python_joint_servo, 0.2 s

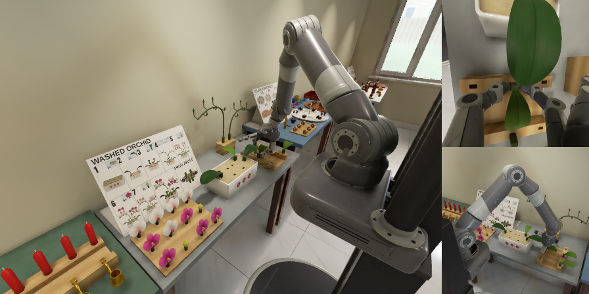R joints 25 48 -21 106 44 48 -100, 509 -300 60, 22 20 -95, 97 -2 22, 21, tips 0 -24 176, 30 125 157, 0 20 178, -30 125 157. Torso joints 752. Base. Camera 24 621 642, 56 -67 -48, -76 -65 3
arm.servo_j([0.441, 0.832, -0.375, 1.851, 0.767, 0.833, -1.749])
arm.gripper.move(0.021)
arm.move_thumb(0.000, -0.024, 0.176)
arm.move_index(0.030, 0.125, 0.157)
arm.move_middle(0.000, 0.020, 0.178)
arm.move_ring(-0.030, 0.125, 0.157)
torso.move(0.752)
base.move(0.000, 0.000, 0.000)

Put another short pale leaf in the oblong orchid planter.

arm.servo_j([0.445, 0.840, -0.369, 1.849, 0.776, 0.823, -1.754])
arm.gripper.move(0.013)
arm.move_thumb(0.000, -0.020, 0.176)
arm.move_index(0.030, 0.124, 0.158)
arm.move_middle(0.000, 0.015, 0.178)
base.move(0.000, 0.000, -0.001)
